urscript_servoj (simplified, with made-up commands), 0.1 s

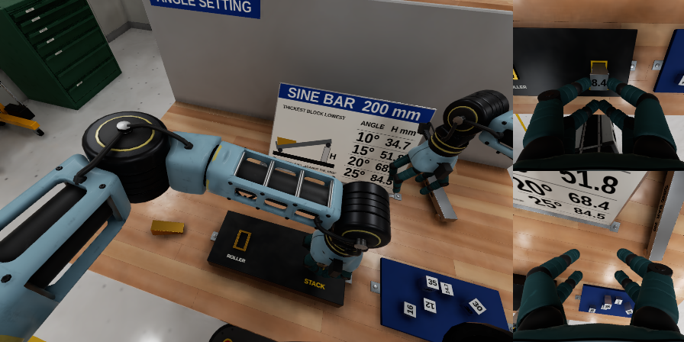R joints 68 79 -77 103 -96 83 -58, 436 -403 1025, 0 0 -100, -13 -99 0, 50, tips 18 -33 131, 19 33 131, -19 33 131, -19 -33 131. L joints 85 -13 -100 95 -96 82 -1, 258 -150 1014, 0 0 -100, -34 -94 0, 20, tips 19 18 131, 19 -17 131, -19 -5 130, -19 7 130. Torso joints 823. Base. Camera 127 -7 1515, 60 -3 -80, -5 -100 0
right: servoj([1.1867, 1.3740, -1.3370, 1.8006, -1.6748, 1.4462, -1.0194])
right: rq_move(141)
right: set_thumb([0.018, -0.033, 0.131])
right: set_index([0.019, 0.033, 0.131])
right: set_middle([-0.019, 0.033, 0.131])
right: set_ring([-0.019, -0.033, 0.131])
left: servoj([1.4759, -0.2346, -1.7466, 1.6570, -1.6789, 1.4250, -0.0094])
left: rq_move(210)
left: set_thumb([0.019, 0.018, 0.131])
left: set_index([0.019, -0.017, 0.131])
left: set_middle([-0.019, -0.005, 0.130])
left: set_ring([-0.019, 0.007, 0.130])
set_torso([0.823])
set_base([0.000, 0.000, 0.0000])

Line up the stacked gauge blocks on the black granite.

right: set_thumb([0.018, -0.033, 0.132])
right: set_index([0.019, 0.033, 0.132])
right: set_middle([-0.019, 0.032, 0.131])
right: set_ring([-0.019, -0.032, 0.131])
left: rq_move(212)
left: set_thumb([0.019, 0.019, 0.131])
left: set_index([0.019, -0.018, 0.131])
left: set_middle([-0.019, -0.006, 0.130])
left: set_ring([-0.019, 0.008, 0.130])
set_base([0.000, 0.000, 0.0001])
